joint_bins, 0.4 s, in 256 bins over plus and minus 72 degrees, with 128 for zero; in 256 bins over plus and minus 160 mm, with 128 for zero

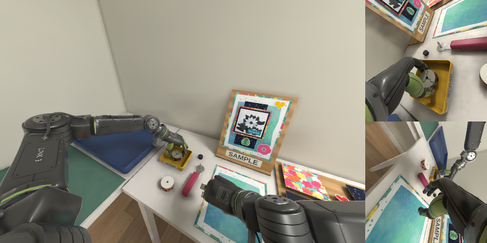R joints 104 24 -104 136 -134 56 -145, 343 41 75, 49 -3 -87, 7 100 0, 42, tips 15 18 125, 24 75 126, 6 75 125, -10 41 66, -21 39 59. L joints 108 67 -119 102 109 -41 -26, 488 281 31, 1 0 -100, -65 76 -1, 48, tips 15 -15 125, 24 -78 126, 6 -78 125, -10 -43 56, -22 -41 51. Torso joints 302. Base. Camera 102 44 495, 76 40 -51, 47 -88 0

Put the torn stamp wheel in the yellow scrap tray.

128 128 128 128 128 128 128 114 128 128 128 128 128 128 128 128 128 128 128 128 128 128 128 127 128 128 128 128 129 127 133 127 139 129 129 121 128 128 122 129 128 128 128 128 128 128 128 128 128 128
